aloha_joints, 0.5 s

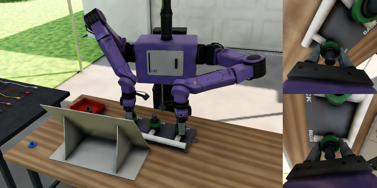R joints 149 17 27 130 -38 -44 155, 372 -143 56, 0 0 -100, 100 9 0, 57. L joints 101 41 74 115 -58 -94 -156, 430 112 57, 0 0 -100, -97 -23 0, 57. Torso joints 726. Base. Camera 1413 178 799, -85 -21 -49, -21 98 -6
[1.761, 0.722, 1.296, 2.014, -1.008, -1.648, -2.723, 0.60, 2.594, 0.303, 0.473, 2.266, -0.660, -0.772, 2.711, 0.61, 0.726, 0.000, 0.000, 0.000]

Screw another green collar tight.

[1.758, 0.723, 1.300, 2.018, -1.009, -1.652, -2.754, 0.72, 2.596, 0.295, 0.471, 2.263, -0.649, -0.767, 2.728, 0.72, 0.725, 0.000, 0.000, 0.000]
